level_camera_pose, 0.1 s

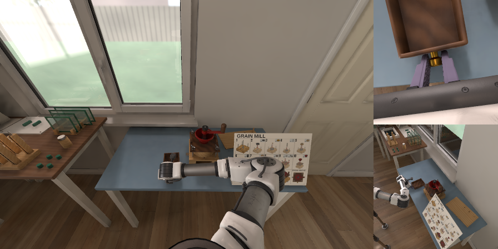R -88 679 420, -3 89 45, 100 0 7, 21. Base. Camera 726, 0 60 80, 100 0 0
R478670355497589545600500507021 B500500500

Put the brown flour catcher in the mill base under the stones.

R482659351497589545600500507000
